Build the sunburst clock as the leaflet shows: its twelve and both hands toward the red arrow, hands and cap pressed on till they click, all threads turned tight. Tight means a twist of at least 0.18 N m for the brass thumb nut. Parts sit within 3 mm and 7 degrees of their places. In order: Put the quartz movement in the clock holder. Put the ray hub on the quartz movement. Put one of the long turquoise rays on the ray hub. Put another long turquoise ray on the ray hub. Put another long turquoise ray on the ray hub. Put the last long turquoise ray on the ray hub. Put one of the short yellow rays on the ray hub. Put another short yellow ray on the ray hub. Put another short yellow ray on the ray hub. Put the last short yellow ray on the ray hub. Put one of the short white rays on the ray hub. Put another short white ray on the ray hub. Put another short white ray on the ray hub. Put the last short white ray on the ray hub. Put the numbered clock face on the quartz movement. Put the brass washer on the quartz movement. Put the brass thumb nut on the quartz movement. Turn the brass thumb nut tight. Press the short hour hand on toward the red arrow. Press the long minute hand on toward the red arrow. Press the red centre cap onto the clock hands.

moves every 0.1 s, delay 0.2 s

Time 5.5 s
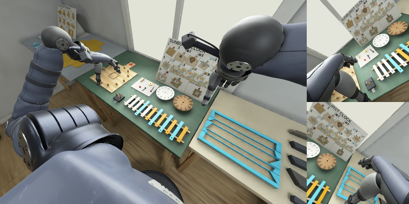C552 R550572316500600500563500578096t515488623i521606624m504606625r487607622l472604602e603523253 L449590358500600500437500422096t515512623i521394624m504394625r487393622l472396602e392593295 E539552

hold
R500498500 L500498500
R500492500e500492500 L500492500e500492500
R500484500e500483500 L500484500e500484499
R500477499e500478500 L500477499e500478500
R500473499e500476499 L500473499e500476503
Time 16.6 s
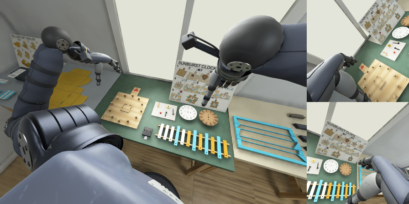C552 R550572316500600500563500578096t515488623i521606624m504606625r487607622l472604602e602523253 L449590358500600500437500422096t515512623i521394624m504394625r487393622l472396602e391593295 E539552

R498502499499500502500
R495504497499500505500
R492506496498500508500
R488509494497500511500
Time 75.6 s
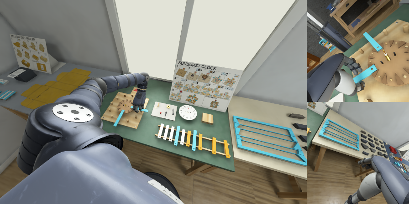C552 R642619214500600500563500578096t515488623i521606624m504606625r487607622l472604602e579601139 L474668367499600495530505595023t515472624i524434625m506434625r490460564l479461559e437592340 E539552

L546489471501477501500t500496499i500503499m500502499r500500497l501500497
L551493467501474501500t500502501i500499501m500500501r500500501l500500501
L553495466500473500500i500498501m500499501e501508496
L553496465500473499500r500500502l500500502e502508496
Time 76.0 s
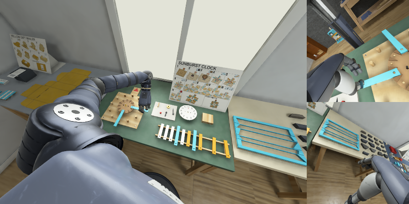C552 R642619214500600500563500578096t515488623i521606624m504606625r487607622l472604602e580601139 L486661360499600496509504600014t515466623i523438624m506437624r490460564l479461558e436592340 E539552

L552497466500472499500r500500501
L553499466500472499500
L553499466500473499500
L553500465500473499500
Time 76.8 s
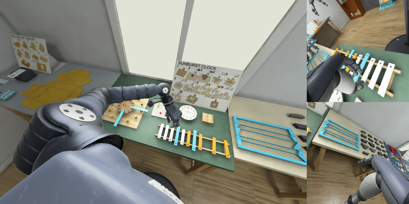C552 R642619214500600500563500578096t515488623i521606624m504606625r487607622l472604602e579601139 L531659331501600497435503576019t515470625i523436625m506436625r490460566l479461559e441603335 E539552

L551504467500474498500
L547506470500476499500
L536510477501482499500
L520514487501489499500
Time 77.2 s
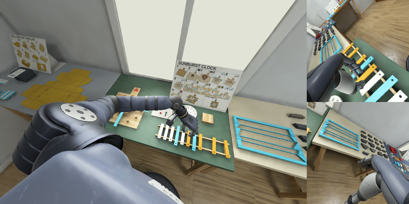C552 R642619214500600500563500578096t515488623i521606624m504606625r487607622l472604602e579601139 L552661317504600497411505546019t515470625i523436625m506436625r490460566l479461559e452611330 E539552

L508513495
L502507498
hold
hold
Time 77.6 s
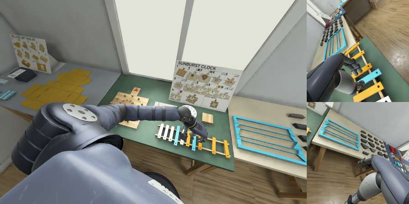C552 R641619214500600500563500578096t515488623i521606624m504606625r487607622l472604602e579601139 L563665311504600498404505529019t515470625i523436625m506436625r490460566l479461559e459617324 E539552

hold
L499510500
L499518501
L500519500
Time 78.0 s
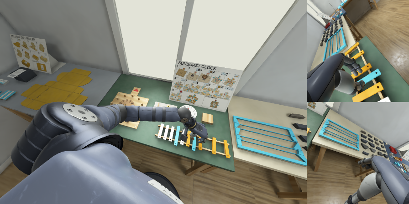C552 R642619214500600500563500578096t515488623i521606624m504606625r487607622l472604602e579601139 L563666310505600498404505529019t515470625i523436625m506436625r490460566l479461559e459618324 E539552

L501514500
L501508499
hold
hold
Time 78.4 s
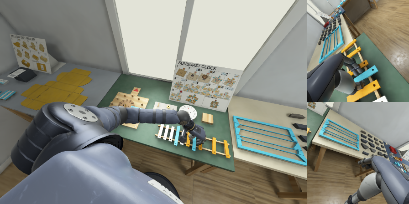C552 R642619214500600500563500578096t515488623i521606624m504606625r487607622l472604602e579601139 L563673310505600498404505529019t515470625i523436625m506436625r490460566l479461559e459619322 E539552

hold
Lt500494500i500504500m500504500
hold
Li500505500m500504500
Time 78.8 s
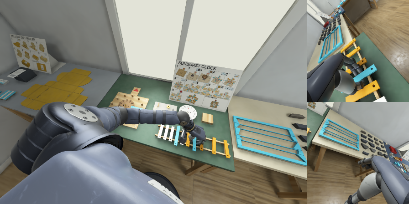C552 R642619214500600500563500578096t515488623i521606624m504606625r487607622l472604602e579601139 L563673310505600498404505529019t515470625i523436625m506436625r490460566l479461559e459619322 E539552

Lt500496498i500501499m500501499
Lt501492497i499503499m500503499r500500498l500500498
Lt501490496m500503498r500500497l501500497
Lt501491497i499504499
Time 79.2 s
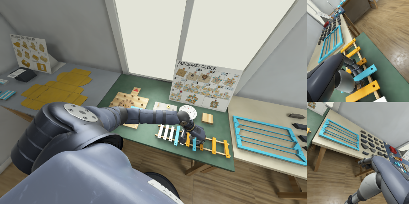C552 R642619214500600500563500578096t515488623i521606624m504606625r487607622l472604602e579601139 L563673310505600499404505529015t515468625i524438625m507438625r490460566l479461559e459619322 E539552

Lt500492498m499504498r500500497l501499497
Li500505498r500500497
Ll500500498
Li500504499r500500497l500500498
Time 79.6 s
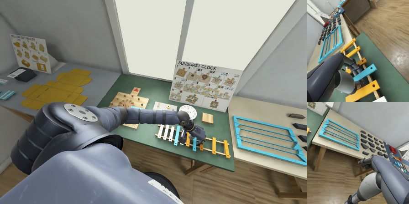C552 R642619214500600500563500578096t515488623i521606624m504606625r487607622l472604602e579601139 L563673310505600499404505529014t515467624i523437625m506438625r490460562l479460556e459619322 E539552

L500494500
L499482501t501491498r500499497l500499498
L490471506500496500500
L475465513500491500500
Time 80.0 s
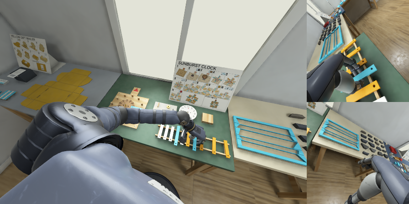C552 R642619214500600500563500578096t515488623i521606624m504606625r487607622l472604602e579601139 L563672310505600498404505529014t515467624i524438625m506438625r491460559l479460553e459619322 E539552

L460467520500487501500r499499499l500499498
L451474525499484501500
L447481528499482501500
L446485529500482501500r500499499
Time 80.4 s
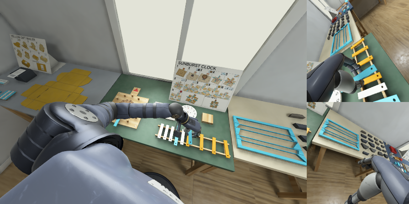C552 R642619214500600500563500578096t515488623i521606624m504606625r487607622l472604602e579601139 L551658317505600499401505515014t515467625i524438625m506438625r490459557l478459551e448615325 E539552

L446488529500482501500
L445491529500482501500
L444493529500481500500
L444494529500481500500e452450496
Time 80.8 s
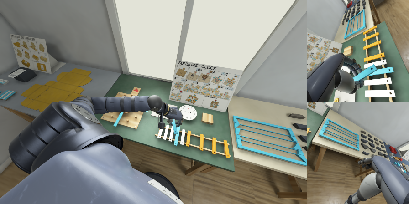C552 R642619214500600500563500578096t515488623i521606624m504606625r487607622l472604602e579601139 L528652329504600500401504488014t515467625i524438625m506438625r490458556l478458551e425605325 E539552

L444495529500481501500
L444497530500481501500
L446498528500482501500
L451499526501484501500
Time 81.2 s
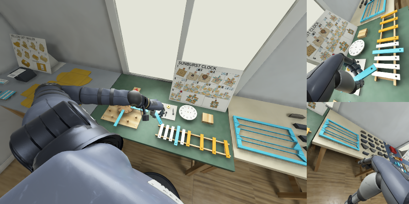C552 R642618214500600500563500578096t515488623i521606624m504606625r487607622l472604602e580600139 L504649341504600501408504461014t515467625i524438625m506438625r490458556l478458551e404584323 E539552

Re500499500 L455499524500485500500e503431512
L454500524500484500500
L450500527500482500500
L447503527500482500500
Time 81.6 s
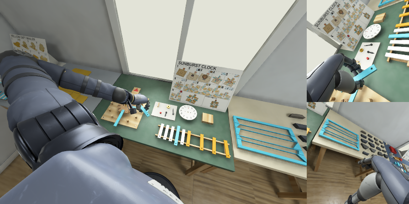C552 R642619214500600500563500578096t515488623i521606624m504606625r487607622l472604602e580601139 L483649352503600502420504441014t515467625i524438625m506438625r490458556l478458551e399555326 E539552

L444504529500481500500
L443506529500480500500
L443507529500481500500
L445510529501481500500
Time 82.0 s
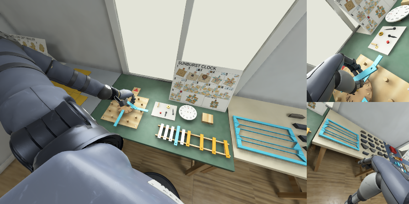C552 R642619214500600500563500578096t515488623i521606624m504606625r487607622l472604602e580600139 L460650364503600503438504421014t515467625i524438625m506438625r490458556l478458551e399541324 E539552

L447513528501481500500
L452520524500484500500
L460525520500487500500
L475526513501491501500t502492498i499505499r500499500
